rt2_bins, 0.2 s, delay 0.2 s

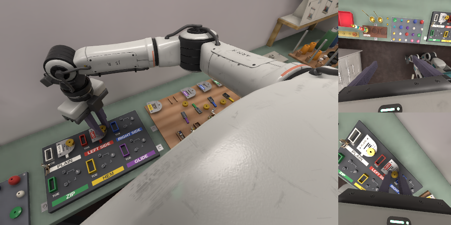R 505 -83 33, -2 0 -100, 42 -91 -1, 24. L 357 421 304, 0 0 -100, 0 -100 0, 128. Base. Head -42 52. Camera 126 -50 508, 46 -41 -79, -67 -74 0

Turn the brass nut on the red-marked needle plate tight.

0 128 129 128 128 128 36 216 128 128 128 128 128 128 0 128 128 128 128 128
